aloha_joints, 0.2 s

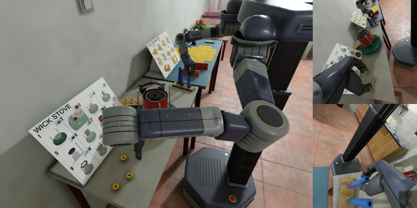R joints 86 71 -102 100 103 -96 -112, 278 -307 136, 0 0 -100, -62 78 0, 13, tips 16 33 124, 24 60 125, 6 60 125, -10 40 63, -21 39 57. L joints 81 81 -73 60 111 -103 -91, 404 491 264, 0 0 -100, -25 97 0, 39, tips 15 -20 124, 23 -73 126, 6 -74 126, -10 -40 65, -21 -39 60. Torso joints 631. Base. Camera 265 828 700, 18 -78 -59, -98 -20 -4
[1.408, 1.407, -1.278, 1.045, 1.937, -1.791, -1.597, 0.40, 0.015, -0.020, 0.124, 0.023, -0.073, 0.126, 0.006, -0.074, 0.126, -0.010, -0.040, 0.065, -0.021, -0.039, 0.060, 1.504, 1.240, -1.782, 1.751, 1.806, -1.669, -1.948, 0.13, 0.016, 0.033, 0.124, 0.024, 0.060, 0.125, 0.006, 0.060, 0.125, -0.010, 0.040, 0.063, -0.021, 0.039, 0.057, 0.631, 0.000, 0.000, 0.000]

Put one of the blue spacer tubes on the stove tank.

[1.408, 1.407, -1.278, 1.045, 1.936, -1.791, -1.597, 0.41, 0.014, -0.019, 0.124, 0.023, -0.073, 0.126, 0.006, -0.074, 0.126, -0.010, -0.040, 0.065, -0.021, -0.039, 0.060, 1.501, 1.269, -1.735, 1.784, 1.847, -1.700, -1.909, 0.00, 0.016, 0.043, 0.122, 0.023, 0.056, 0.124, 0.006, 0.054, 0.123, -0.010, 0.040, 0.061, -0.020, 0.039, 0.055, 0.631, 0.000, 0.000, 0.000]
